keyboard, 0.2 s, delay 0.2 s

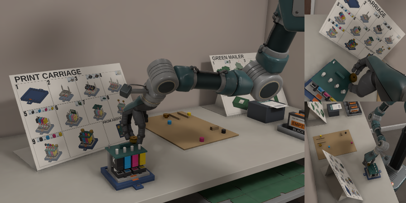R -48 344 865, 0 100 0, -62 0 79, 31, tips 14 24 124, 24 70 125, 6 70 125, -10 41 65, -22 40 58. Base. Camera 445, 0 26 97, 100 -1 0

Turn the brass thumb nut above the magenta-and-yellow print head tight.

> q7 little 0 -1 2
